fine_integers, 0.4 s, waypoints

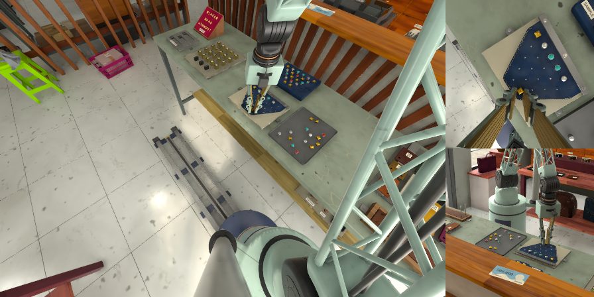R 539 381 903, 0 -1 -100, 50 -86 0, 18. Camera 33 243 1457, 38 24 -89, 52 -85 0
53852,38089,90320,30274,8186,-24,1792

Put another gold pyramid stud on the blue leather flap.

53874,38057,89892,30273,8175,-6,1
